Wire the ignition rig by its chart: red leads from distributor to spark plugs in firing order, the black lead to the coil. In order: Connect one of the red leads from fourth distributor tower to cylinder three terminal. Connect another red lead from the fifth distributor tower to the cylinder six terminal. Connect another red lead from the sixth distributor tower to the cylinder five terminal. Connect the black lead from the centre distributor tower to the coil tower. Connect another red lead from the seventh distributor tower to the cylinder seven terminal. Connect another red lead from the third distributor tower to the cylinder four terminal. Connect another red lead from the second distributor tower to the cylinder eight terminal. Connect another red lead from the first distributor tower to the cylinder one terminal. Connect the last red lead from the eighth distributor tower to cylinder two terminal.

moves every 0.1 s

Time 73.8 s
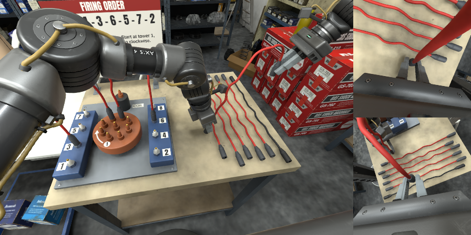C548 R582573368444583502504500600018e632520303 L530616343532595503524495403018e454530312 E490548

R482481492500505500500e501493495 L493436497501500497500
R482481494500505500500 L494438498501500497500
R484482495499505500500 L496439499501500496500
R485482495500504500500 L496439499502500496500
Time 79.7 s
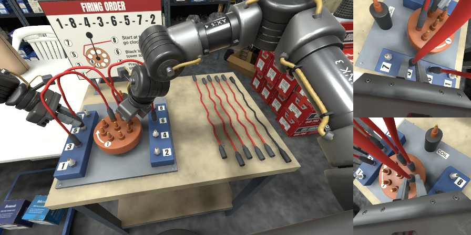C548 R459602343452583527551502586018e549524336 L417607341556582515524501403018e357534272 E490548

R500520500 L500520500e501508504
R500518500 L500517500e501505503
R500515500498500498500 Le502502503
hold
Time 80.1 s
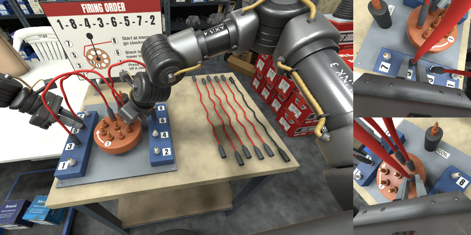C547 R458604344450582529552501586018e549525337 L416609342556581516524502403018e356535273 E490548

hold
hold
R500507500 L500507500
R500502500497500497510 L500502500498500501510
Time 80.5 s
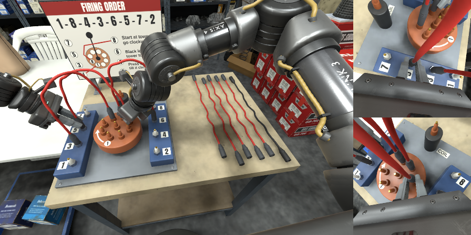C548 R459603343451582529552501586018e549525337 L416609341556581516524502403018e357535272 E490548

R500500500498500497507 L500500500498500501507
hold
hold
hold
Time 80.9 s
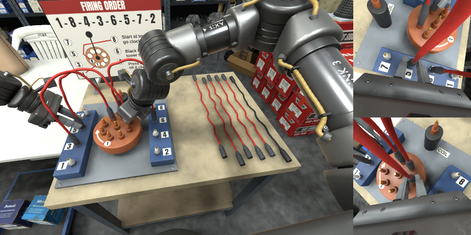C548 R459603343452583528552501585018e549524336 L417608341556582514524501403025e357534272 E490548

hold
hold
hold
R502497499 L499498500
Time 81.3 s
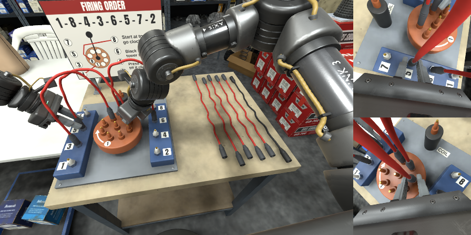C548 R459603343453584527552501585025e548524336 L417609341555582514524501403025e358534272 E490548

R511481493 L492487498
R520463486 L484475496
R521453474e521460487 L481465494
R516453466e513458482 L484463494
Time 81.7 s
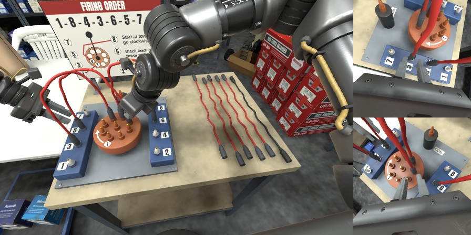C548 R465590336452583528552501586025e554515333 L411599339555582514524501403025e356530268 E490548

R509451467e508458479 L490462497
R504448475499500500500e508460477 L496462499
R502443486e511462476 L500459500
R501441494e512466477 L501459500
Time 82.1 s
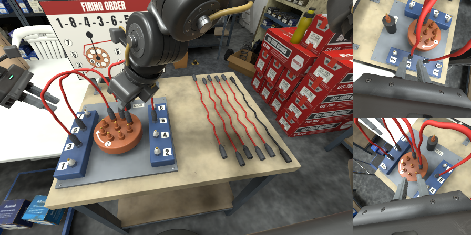C548 R467569327452583527552502585025e558499324 L409583339555582514524501403025e357523264 E490548

R501438498e512469477 L501458500
R501439500500499499505e510472477 L501459500
R504442505501497498500e510474476 L500459500
R509449510503495496500e510478478 L500460500
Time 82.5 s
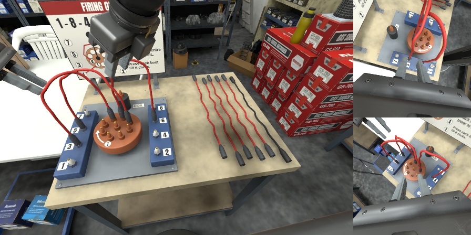C548 R468545328453584527550500587030e563487315 L409567339555582514524501403025e360514264 E490548

R519470520506492493500 L501460500
R528493527508489490500 L501459500
R533511533508486487500 L501459501
R533517533509486487500 L502460501
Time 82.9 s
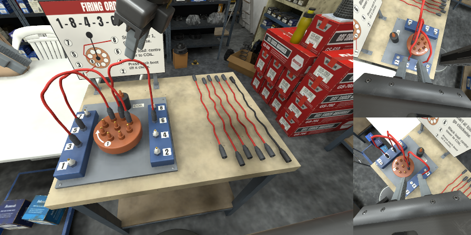C548 R479542339461588528534485593030e568484312 L409551339555582514524501403025e365506263 E490548

R532518533509486487500 L505461500
R532518532509486487500e511502502 L510463498500500500531
R533516532509486487500e510502501 L521470497500500501500
R533516532509486487500e509503501 L531480496500501502500
